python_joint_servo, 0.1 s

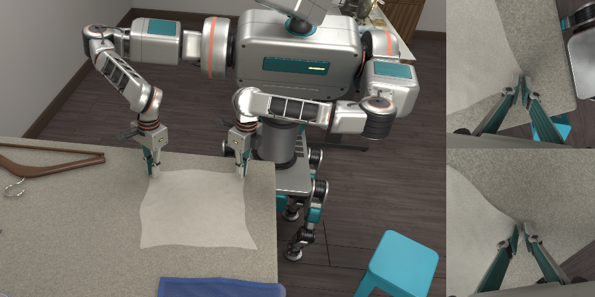R joints -45 101 58 126 -120 99 50, 461 -423 18, 1 0 -100, -57 -82 -1, 13. L joints 107 -11 -92 92 -125 107 -54, 425 -144 17, 1 0 -100, -84 54 -1, 6. Torso joints 160. Camera 1334 -157 836, -78 -4 -63, -9 99 5
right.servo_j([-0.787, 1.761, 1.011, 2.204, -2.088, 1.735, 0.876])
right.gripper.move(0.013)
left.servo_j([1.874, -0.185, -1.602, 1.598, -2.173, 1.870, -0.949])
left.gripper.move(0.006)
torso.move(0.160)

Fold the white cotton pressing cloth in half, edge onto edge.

right.servo_j([-0.798, 1.785, 1.009, 2.196, -2.084, 1.722, 0.894])
right.gripper.move(0.009)
left.servo_j([1.874, -0.194, -1.607, 1.569, -2.168, 1.867, -0.968])
left.gripper.move(0.002)
